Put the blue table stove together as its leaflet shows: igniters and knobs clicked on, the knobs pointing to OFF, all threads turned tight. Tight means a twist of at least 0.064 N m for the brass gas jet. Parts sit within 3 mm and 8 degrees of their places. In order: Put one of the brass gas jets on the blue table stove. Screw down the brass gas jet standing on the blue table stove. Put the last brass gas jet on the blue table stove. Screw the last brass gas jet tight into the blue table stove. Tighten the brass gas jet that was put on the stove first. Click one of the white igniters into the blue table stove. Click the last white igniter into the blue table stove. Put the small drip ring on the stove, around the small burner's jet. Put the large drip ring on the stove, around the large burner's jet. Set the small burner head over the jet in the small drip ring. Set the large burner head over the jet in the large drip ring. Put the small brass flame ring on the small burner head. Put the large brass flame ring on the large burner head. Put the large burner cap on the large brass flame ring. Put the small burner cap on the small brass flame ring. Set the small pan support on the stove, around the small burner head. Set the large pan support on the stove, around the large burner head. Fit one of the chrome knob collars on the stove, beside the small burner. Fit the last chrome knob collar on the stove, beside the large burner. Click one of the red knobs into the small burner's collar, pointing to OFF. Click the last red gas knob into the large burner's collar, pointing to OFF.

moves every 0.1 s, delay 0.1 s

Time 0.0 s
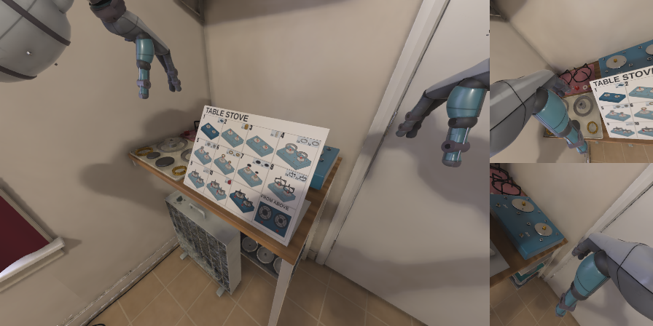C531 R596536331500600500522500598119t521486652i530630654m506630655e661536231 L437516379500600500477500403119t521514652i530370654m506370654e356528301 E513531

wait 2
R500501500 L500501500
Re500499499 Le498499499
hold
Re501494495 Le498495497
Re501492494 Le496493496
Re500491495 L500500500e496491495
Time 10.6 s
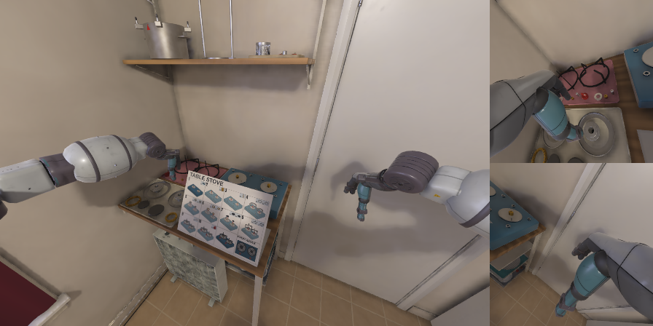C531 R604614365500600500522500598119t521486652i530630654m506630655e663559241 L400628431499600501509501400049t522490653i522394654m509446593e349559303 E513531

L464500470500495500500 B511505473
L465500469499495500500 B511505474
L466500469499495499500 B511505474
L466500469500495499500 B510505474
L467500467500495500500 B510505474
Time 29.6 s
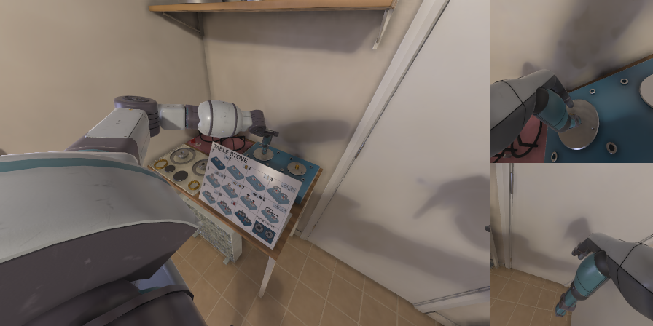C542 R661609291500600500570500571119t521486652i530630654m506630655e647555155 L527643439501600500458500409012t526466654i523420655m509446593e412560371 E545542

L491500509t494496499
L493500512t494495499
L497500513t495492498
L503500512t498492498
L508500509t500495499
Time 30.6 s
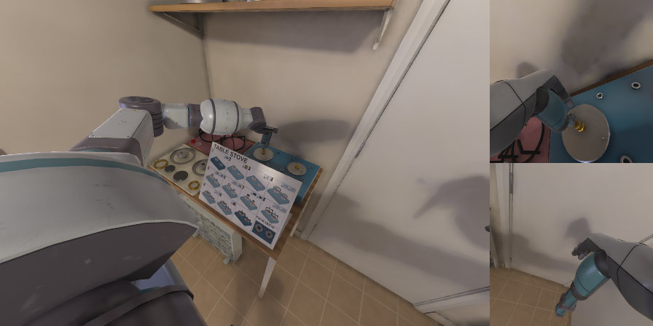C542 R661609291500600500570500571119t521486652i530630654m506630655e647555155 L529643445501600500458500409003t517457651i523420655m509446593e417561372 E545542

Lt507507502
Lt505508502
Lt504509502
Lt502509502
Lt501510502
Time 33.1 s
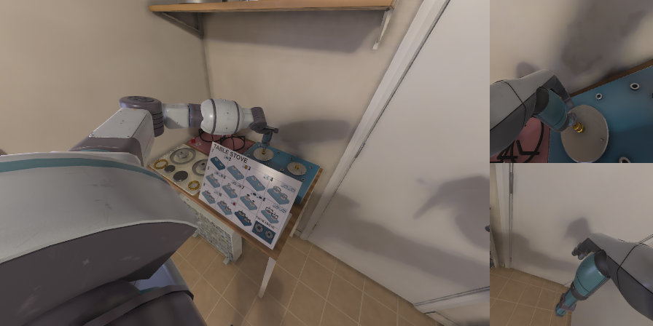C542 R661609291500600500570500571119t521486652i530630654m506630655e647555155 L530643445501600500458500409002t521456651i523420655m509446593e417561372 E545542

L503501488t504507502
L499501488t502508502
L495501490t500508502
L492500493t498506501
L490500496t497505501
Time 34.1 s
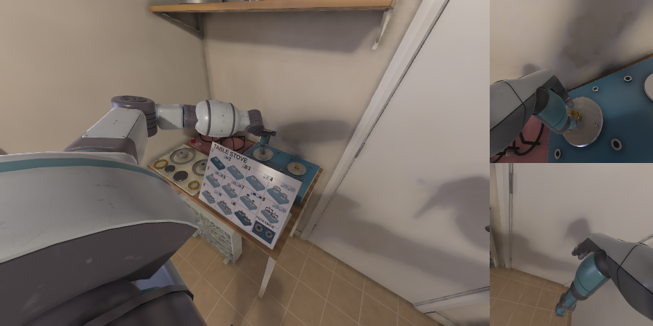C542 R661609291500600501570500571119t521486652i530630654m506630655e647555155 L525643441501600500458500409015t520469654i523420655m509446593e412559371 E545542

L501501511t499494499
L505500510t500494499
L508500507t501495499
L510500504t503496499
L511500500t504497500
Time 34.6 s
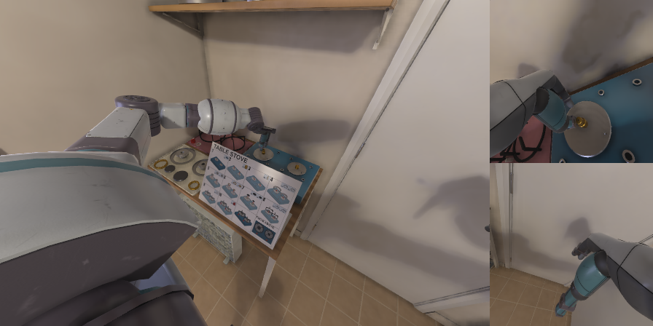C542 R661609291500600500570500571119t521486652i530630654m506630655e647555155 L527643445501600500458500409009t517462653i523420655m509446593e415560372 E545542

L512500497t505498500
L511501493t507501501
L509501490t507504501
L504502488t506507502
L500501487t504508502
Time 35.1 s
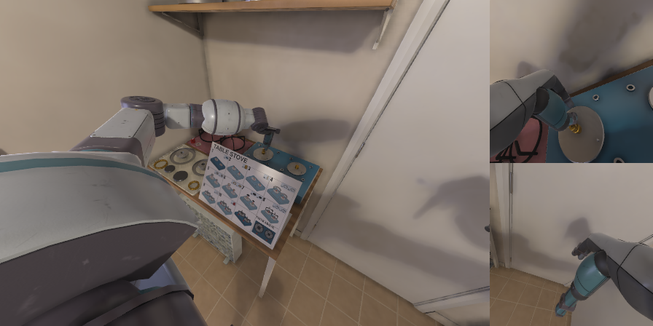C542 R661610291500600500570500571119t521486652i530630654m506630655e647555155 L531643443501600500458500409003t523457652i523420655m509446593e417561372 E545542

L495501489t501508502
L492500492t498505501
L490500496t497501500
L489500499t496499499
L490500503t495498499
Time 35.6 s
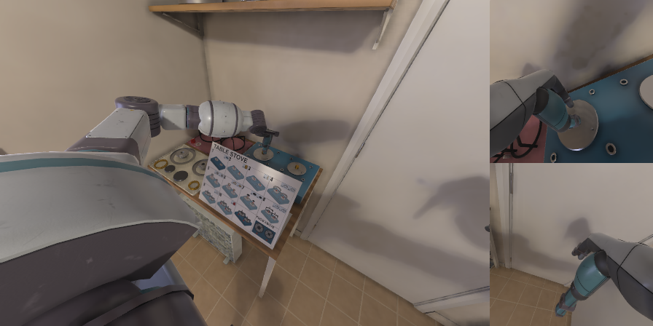C542 R661609291500600500570500571119t521486652i530630654m506630655e647555155 L528643439501600500458500409012t525466654i523420655m509446593e413560371 E545542

L490500507t494497499
L492500511t494496499
L495500513t495494498
L500500510t497493498
Lt500495499
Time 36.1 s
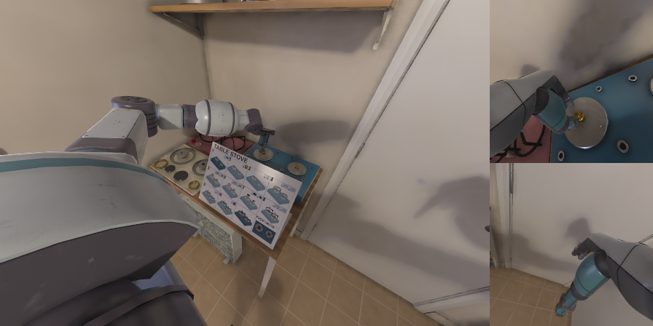C542 R661609291500600500570500571119t521486652i530630654m506630655e647555155 L524643443501600500458500409011t518464653i523420655m509446593e412560371 E545542

Lt501497500
L500499499
Lt503499500
L501500501t504499500
L504500504t504500501
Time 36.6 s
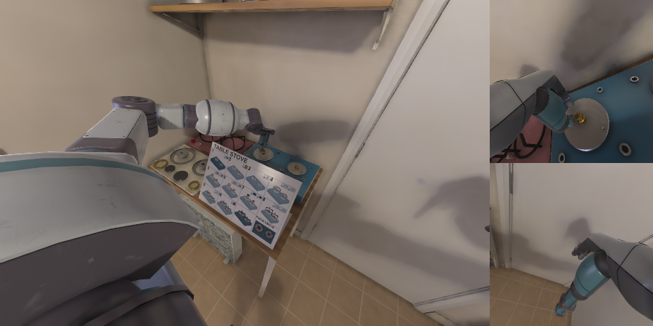C542 R661609291500600500570500571119t521486652i530630654m506630655e647555155 L525643443501600500458500409008t518461652i523420655m509446593e412560371 E545542

L507500506t504500501
L509500506t505500500e511498504
L511500503t506499500e511499504
L513499499
L512502494t507501501
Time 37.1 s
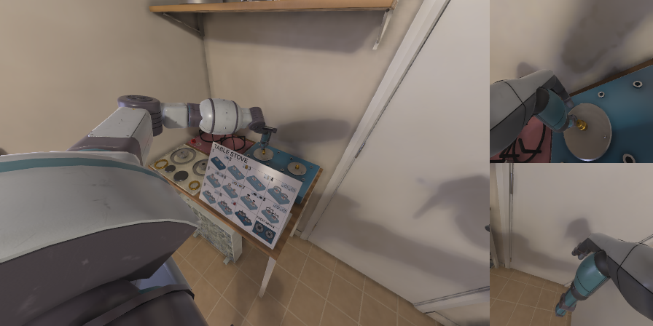C542 R661610291500600500570500571119t521486652i530630654m506630655e647555155 L529643446501600500458500409006t519459652i523420655m509446593e416560372 E545542

L510502491
L506502489t506507502
L501501488t503508501
L497500489t500506501
L493500492t497503500
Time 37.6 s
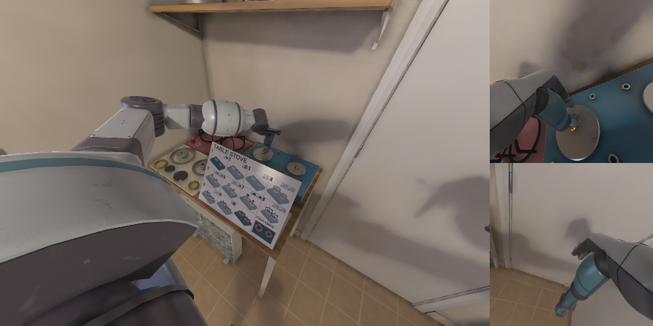C542 R661610291500600500570500571119t521486652i530630654m506630655e647555155 L531643441501600500458500409011t526465654i523420655m509446593e416561372 E545542

L491501494t496499500
L490501497t495498499
L489500501t494498499
L490500506
L491500509t494497499
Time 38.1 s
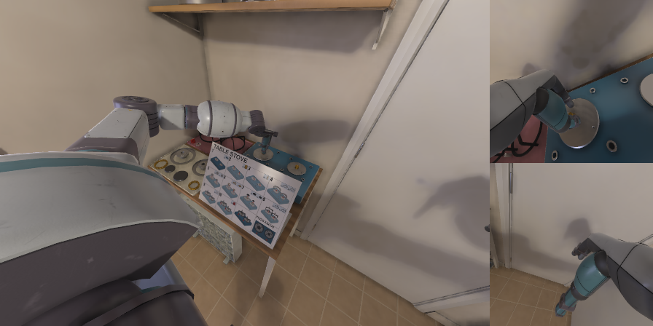C542 R661610291500600501570500571119t521486652i530630654m506630655e647555156 L526643440501600500458500409014t524467654i523420655m509446593e412560371 E545542

L493500512t494494499
L497499513
L503500512t499493499
L508500509
L509500506t502498500
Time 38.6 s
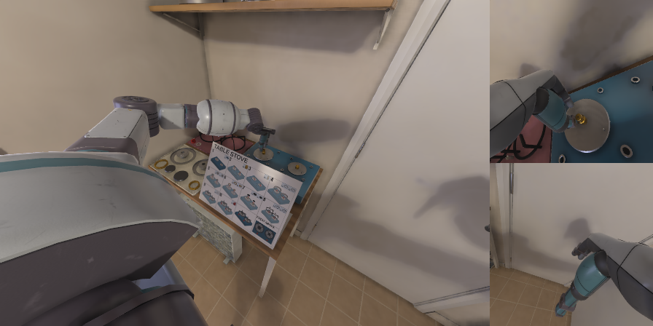C542 R661610291500600500570500571119t521486652i530630654m506630655e647555155 L526644445501600500458500409008t517461653i523420655m509446593e414560371 E545542

L510499503t503499500
L511500499t505500500
L511500495
L510501491t507503501e505498502
L507501489t507506502
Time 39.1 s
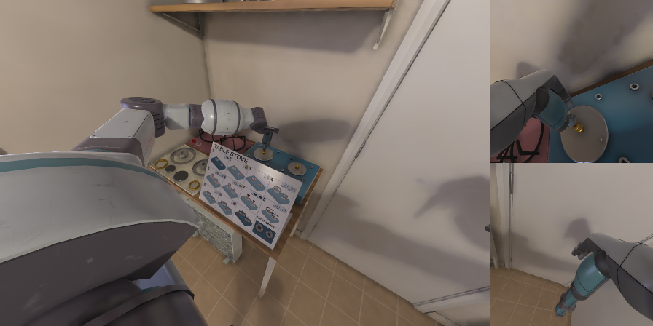C542 R661610291500600500570500571119t521486652i530630654m506630655e647555155 L530643445501600500458500409003t518456651i523420655m509446593e417561372 E545542

L502501487t506509502
L497501487t503508502
L493500489t500507501
L491500491t498502500
L487501493t497499500
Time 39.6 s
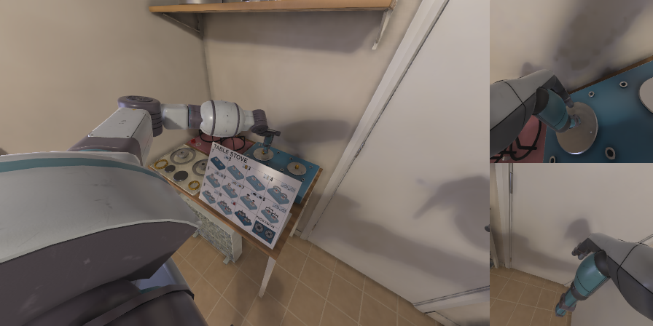C542 R661610291500600500570500571119t521486652i530630654m506630655e647555155 L529643439501600500458501409012t525466654i523420655m509446593e414560372 E545542

L487501494t496498499
L491497497
L497495499t499499500
hold
hold
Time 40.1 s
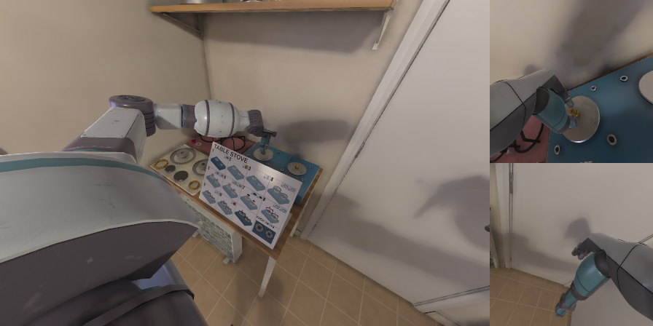C542 R661610291500600500570500571119t521486652i530630654m506630655e647555155 L526642438501600500458501409010t521464653i523420655m509446593e411559370 E545542

hold
hold
L492491501500504501500
L482483502500509502500
L467484505501514503500
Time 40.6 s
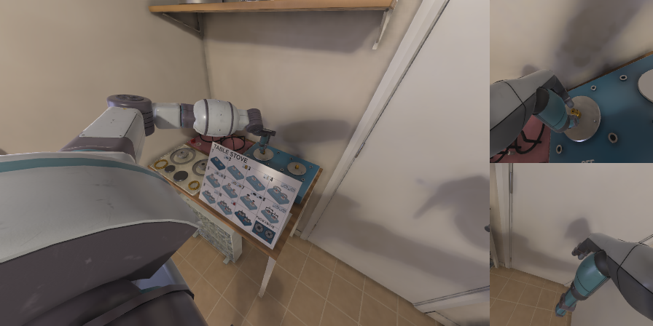C542 R661610291500600500570500571119t521486652i530630654m506630655e647555155 L522639438499600500453500412010t521464653i523420655m509446593e407557369 E545542

L456493506501517503500
L450500508501519503500
L452502508501519503500
L454503507501519503500
L456503506501519503500
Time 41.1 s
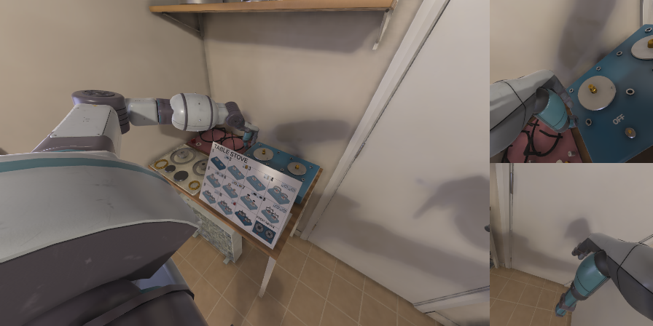C542 R661610291500600501570500571119t521486652i530630654m506630655e647555155 L502638441494600504430499429010t521464653i523420655m509446593e395553363 E545542

L456503507501519503500
L455503507500520504500
L453504507500520504500
L452505507501519504500
L453507506501517503500
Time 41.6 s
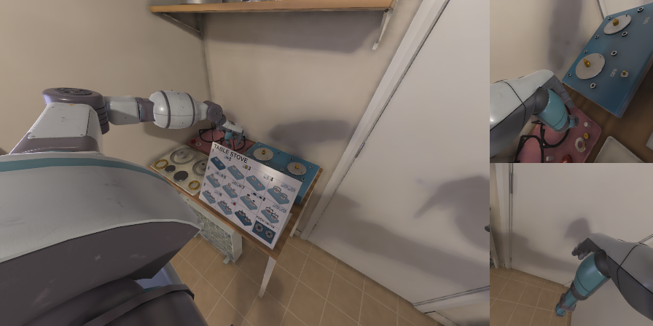C542 R661610291500600500570500571119t521486652i530630654m506630655e647555155 L477639445490599509409494459010t521464653i523420655m509446593e383549355 E545542

L457509506500515503500
L468513504500510502500
L482515503500505501500
L493512501500502501500
hold
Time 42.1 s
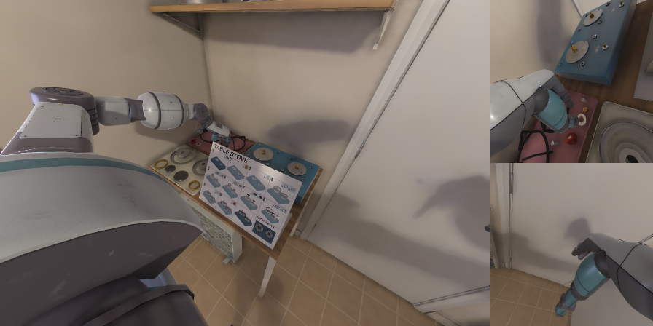C542 R661610291500600500570500571119t521486652i530630654m506630655e647555155 L463645446489599511404492474010t521464653i523420655m509446593e380549353 E545542

hold
hold
hold
L500509500
L500519499499500501500
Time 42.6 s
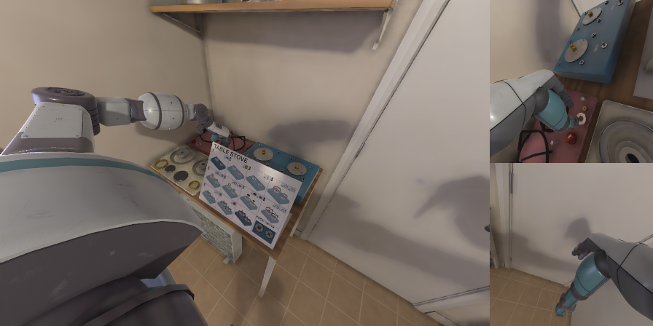C542 R661610291500600500570500571119t521486652i530630654m506630655e647555156 L463646447489599512404492474010t521464653i523420655m509446593e381549354 E545542

L500527499
L501528500
L501526500
L500522499500501500500
L499515500
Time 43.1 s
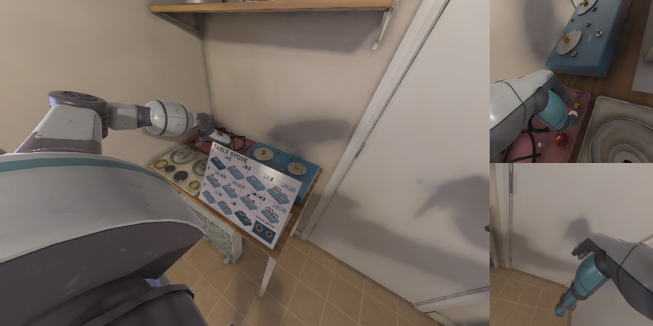C542 R661610291500600500570500571119t521486652i530630654m506630655e647555155 L463659446488599511404491475010t521464653i523420655m509446593e384553356 E545542

L500511500
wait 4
Li500498501
hold
L499502499
Li499498501
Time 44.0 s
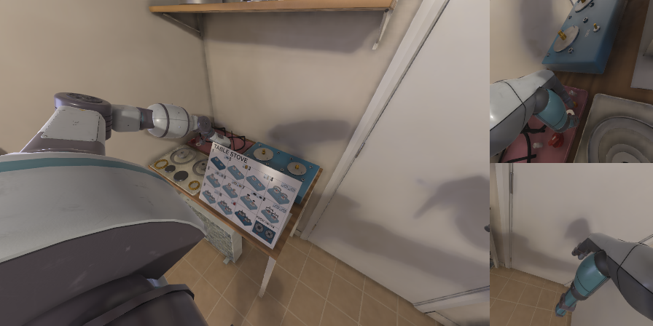C542 R661610291500600500570500571119t521486652i530630654m506630655e647555156 L463661446488599511404491475010t521464653i523421655m509446593e385554357 E545542

L500502500
L502502501
L504502503i500498500
L506502504
L508501505i499495500
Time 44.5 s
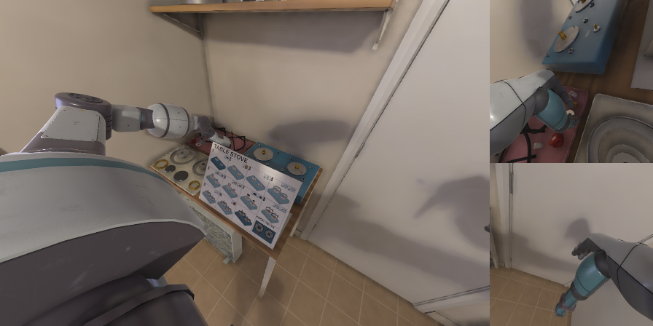C542 R661610291500600500570500571119t521486652i530630654m506630655e647555156 L464661447488599511404491475009t521464653i524423655m509446593e386554358 E545542

L508501505
L508501506
L508501506i499495501
L509501505
L509501505
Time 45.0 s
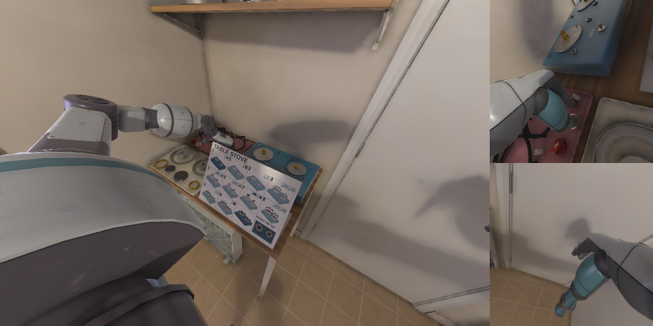C542 R661610291500600500570500571119t521486652i530630654m506630655e647555156 L468661449488599511404491475010t521464653i523421654m509446593e389556359 E545542

L508501506
L508502506
L507502504i499496501
L504501502
hold
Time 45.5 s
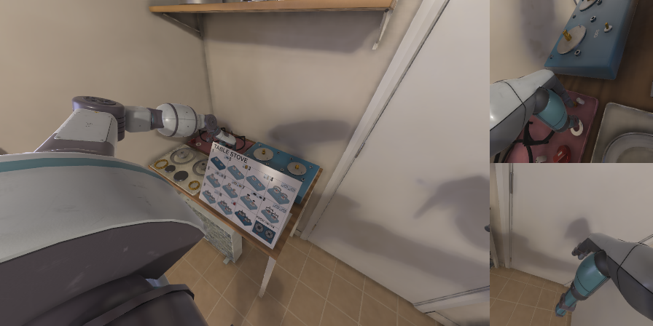C542 R661610291500600500570500571119t521486652i530630654m506630655e647555156 L471661451488599511404491475010t521464653i523420655m509446593e392557361 E545542

Li499496501
hold
L500502500i499497501
hold
L500499501
L501495501i499498500
L505492503498499498500i500499500
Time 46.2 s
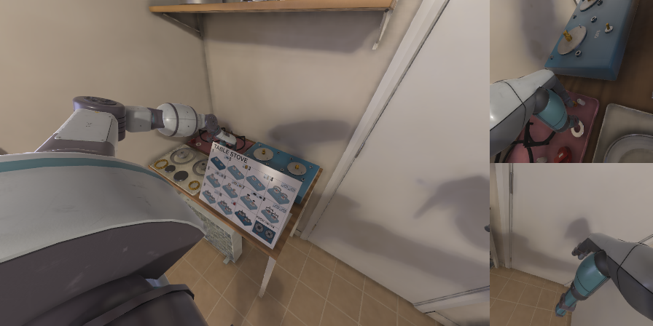C542 R661610291500600500570500571119t521486652i530630654m506630655e647555155 L471660452488599511404491475012t521464653i523417656m509446593e392557361 E545542

L509491504495499494500i500502499
L512495504492499492500i500503499
L513500505492499492500
L510502504494500494500i500501500
hold
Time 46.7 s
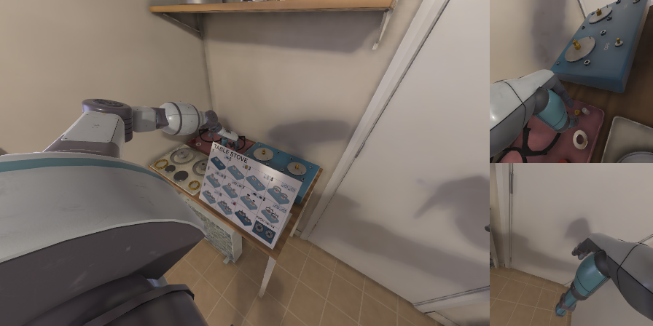C542 R661610291500600500570500571119t521486652i530630654m506630655e647555155 L477658453499600500403499474010t521464653i523420655m509446593e396561363 E545542

hold
hold
hold
hold
hold
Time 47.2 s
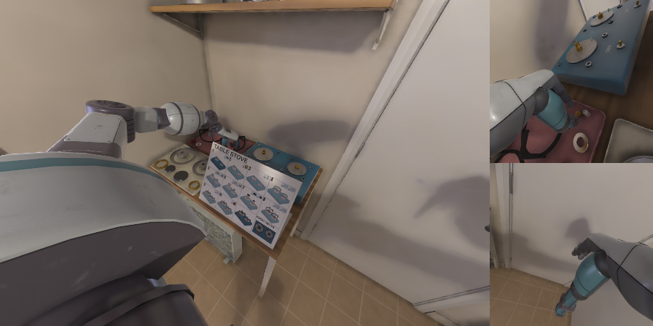C542 R661610291500600500570500571119t521486652i530630654m506630655e647555156 L477658453500600500403500474010t521464653i523420655m509446593e397561363 E545542

L500502500
hold
hold
hold
L501507500
L501513499
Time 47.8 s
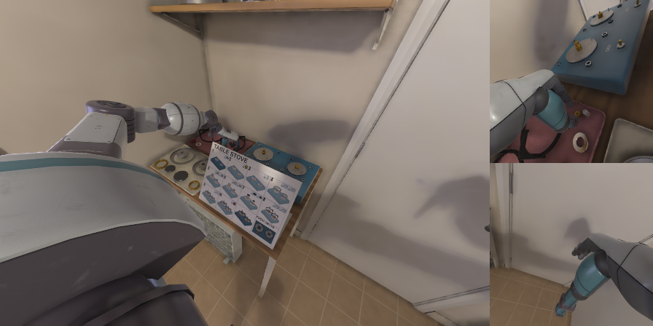C542 R661610291500600500570500571119t521486652i530630654m506630655e647555155 L477659453500600500403500474010t521464653i523420655m509446593e397561363 E545542

L501516499
L500513500
L500510500
L500508499
hold
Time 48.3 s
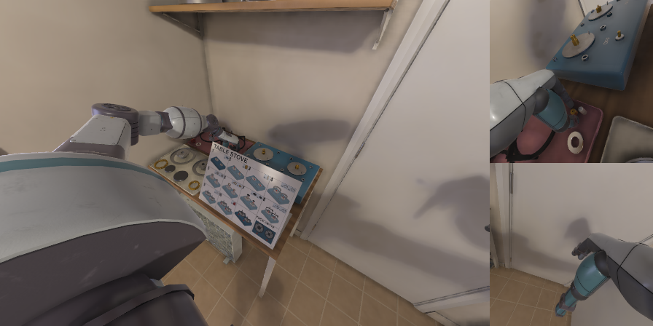C542 R661610291500600500570500571119t521486652i530630654m506630655e647555155 L478665453500600499403500474010t521464653i523420655m509446593e399564364 E545542

hold
L501503500500499500500
Lt500496500i500503500
L500503500500500500500t500495500i500504500
Lt500494500i500505500
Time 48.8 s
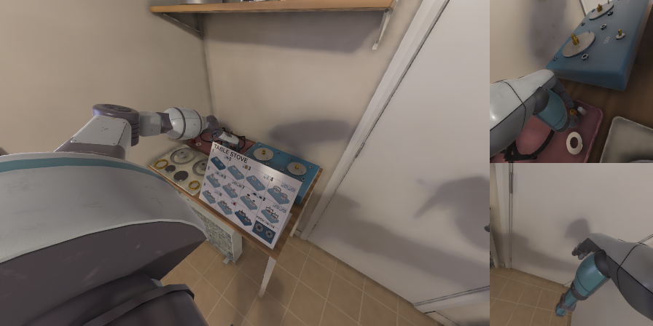C542 R661610291500600500570500571119t521486652i530630654m506630655e647555156 L478665453500600500404500473009t521463653i523421655m509446593e399564364 E545542

Lt500495500i501505500
Lt500495500i501506500
Lt500498499i501504499
Lt500495498i501508498m500500498
Lt501491497i502511496m500501496
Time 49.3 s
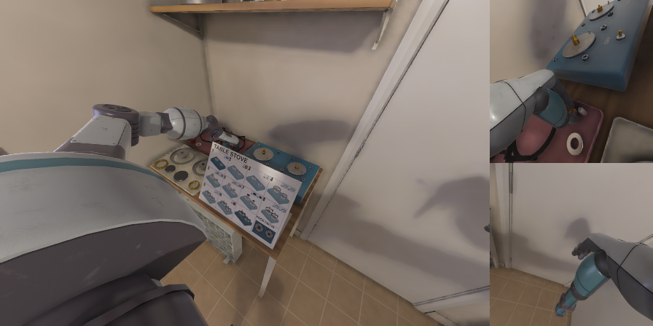C542 R661610291500600500570500571119t521486652i530630654m506630655e647555156 L478665453501600500404501474001t521457654i524424656m509446593e398564364 E545542

Lt501490497i502511496
Lt501490497i502512496m500500496
Li501511497m500500496
Lm500500496
Lt502490497m500500496
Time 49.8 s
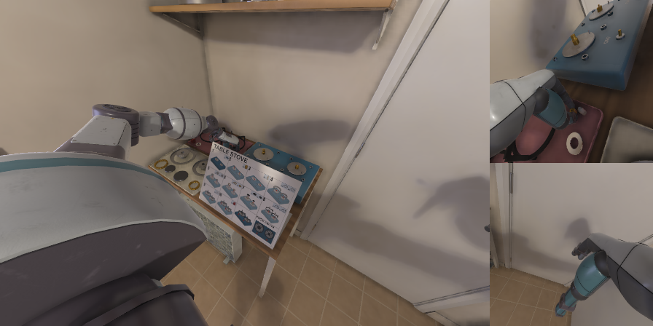C542 R661610291500600500570500571119t521486652i530630654m506630655e647555156 L478665453501600500404501474000t521456653i524426655m509446586e398564364 E545542

L499500500
L499490500m500500496
L500476500
L500459501m500499497
L500450500
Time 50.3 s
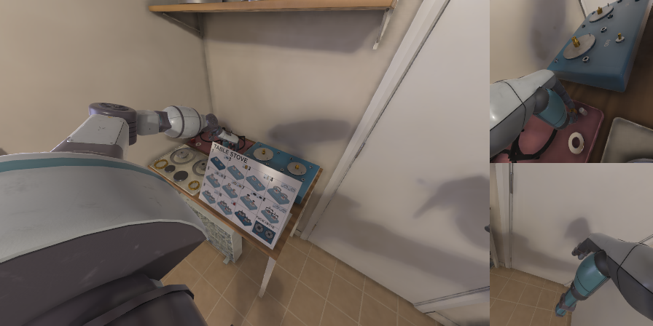C542 R661610291500600500570500571119t521486652i530630654m506630655e647555155 L478661453500600500403500474000t521456653i524426655m509446581e397562363 E545542

L504447497
L511449494m500499499
L524459488500500499500e494486498
L537471482e500490501
L546485477
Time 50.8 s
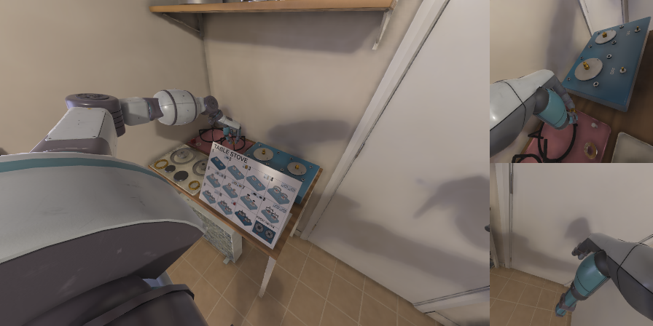C542 R661610291500600500570500571119t521486652i530630654m506630655e647555155 L484635450501600501404501474000t521456653i524426655m509444579e391553361 E545542

L550494476
L550502475
L550504475500500499500
L550504474
L550504474
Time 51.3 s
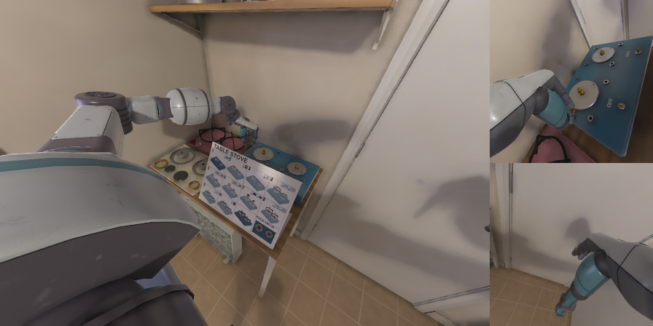C542 R661610291500600500570500571119t521486652i530630654m506630655e647555155 L509634437501600500404501474000t521456653i524426655m509444579e398555365 E545542

L550504474500501499500e522504511
L550505474
L550504475500500499500
L550505474
L549504475501500499500
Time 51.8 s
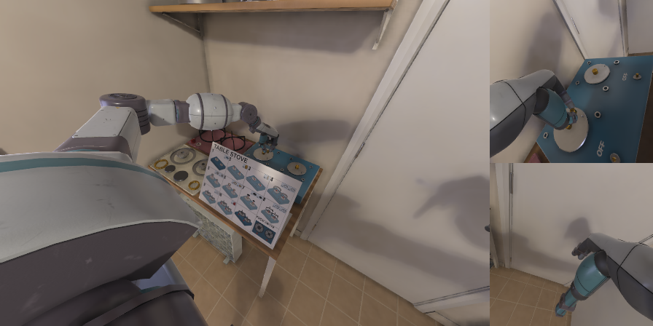C542 R661610291500600500570500571119t521486652i530630654m506630655e647555155 L532636426502600500403502474000t521456653i524426655m509444579e408558370 E545542

L549504474e530506511
L548504476500500499500t503490497e531505510
L545504477500500499500e531506509
L538503480e527506506
L531504483e523505505
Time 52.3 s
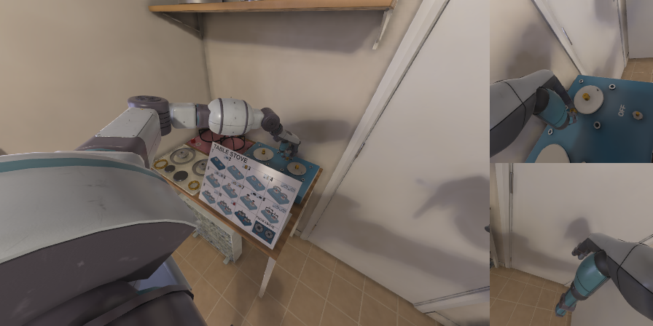C542 R661609291500600500570500571119t521486652i530630654m506630655e647555155 L556637413503600501404503474000t522456653i524426655m509444579e423561375 E545542

L523502488
L516502492
L509501495
hold
hold
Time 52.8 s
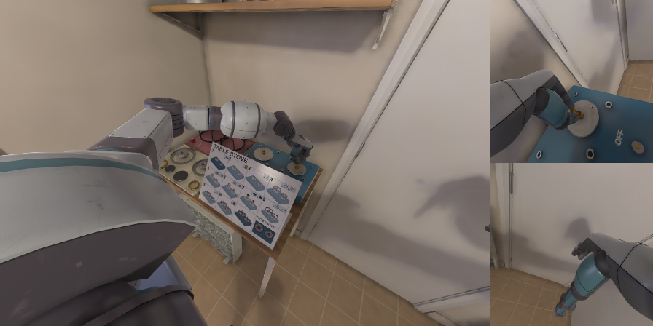C542 R661610291500600500570500571119t521486652i530630654m506630655e647555155 L567639408503600501404503474000t522456653i524426655m509444579e432563376 E545542

L499500500
hold
hold
hold
L500499500
hold
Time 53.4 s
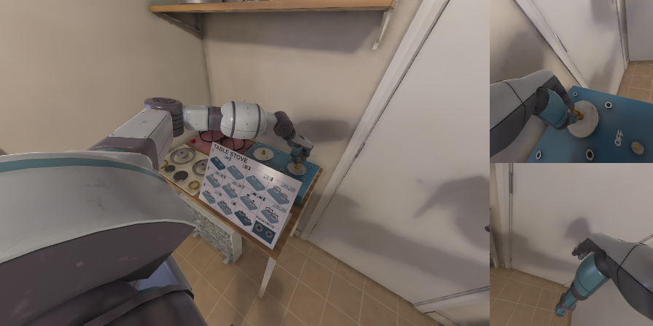C542 R661610291500600500570500571119t521486652i530630654m506630655e647555155 L567639408503600501404503474000t522456653i524426655m509444579e432563376 E545542

hold
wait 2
L500500499
L499500498500500499500
L499502498
L499504499
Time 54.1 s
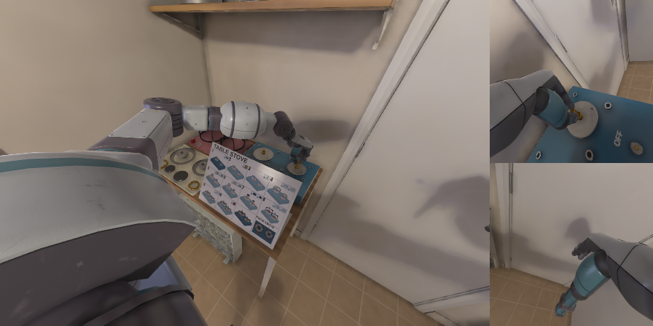C542 R661610291500600500570500571119t521486652i530630654m506630655e647555155 L567639407504600501404504474000t522456653i524426655m509444579e431563376 E545542

L500504500
L500503500
L500502500
L500502500
L500502500
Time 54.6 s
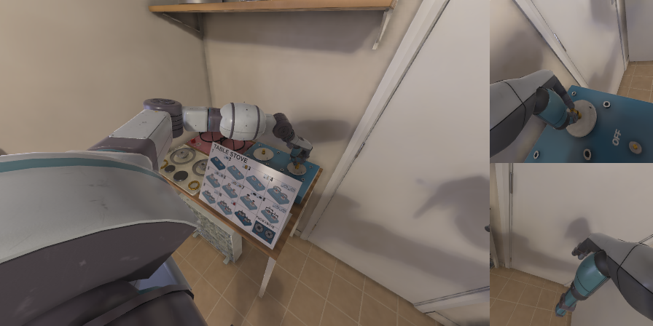C542 R661610291500600500570500571119t521486652i530630654m506630655e647555155 L567640407504600501404504474000t522456653i524426655m509444579e431564376 E545542

L500502500
L500502500
L500502500
L501502500
hold
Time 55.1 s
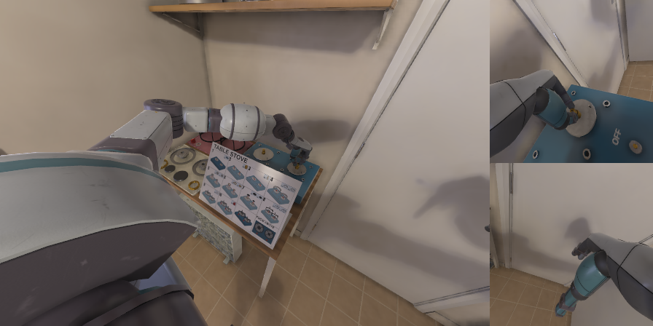C542 R661610291500600500570500571119t521486652i530630654m506630655e647555155 L567641407504600501404504474001t522456653i524427655m509444579e431564376 E545542

L500500500
hold
hold
hold
hold
hold
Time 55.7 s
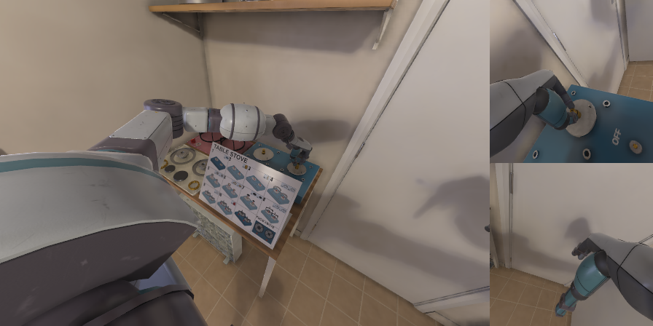C542 R661610291500600500570500571119t521486652i530630654m506630655e647555155 L567641407504600501404504474002t522457653i524426655m509444579e431564376 E545542

Lt502491498i501508498
Lt501496499i501503499
Lt500501500i500500499
Li500499500
Lt500501500
Li500499500
Lt500502500i499498500
Lt500504500i499496500
hold
Lm500502504
L501500500m500503506
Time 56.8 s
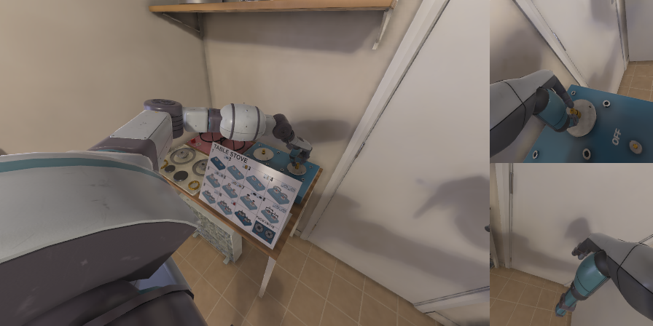C542 R661610291500600500570500571119t521486652i530630654m506630655e647555155 L567641407504600501404504474009t521462653i523421655m509445580e431564376 E545542

L504503504499500502500t500501500m500501508
L508507510499500504500
L512507511m500500503
L513504509500500502500m500500503
L513500504
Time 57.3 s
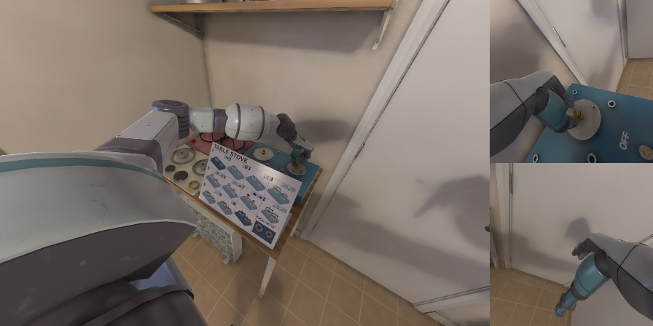C542 R661610291500600500570500571119t521486652i530630654m506630655e647555155 L570643410500600500403500474011t520465653i523420655m509447588e436565377 E545542

L512499501500500500500t502497500m500500503
L511499497m500499503
L511499494t504495500
L509500491t506495500
L507500488t508495500
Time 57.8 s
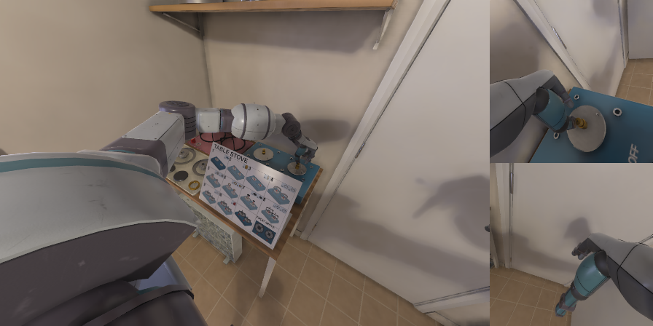C542 R661610291500600500570500571119t521486652i530630654m506630655e647555155 L575643411500600500403500474010t516463653i523420655m509446592e442566377 E545542

L502501486t509499500
L497501486
L492501490t504505500
L490500495t500504500
L489500499t497503501
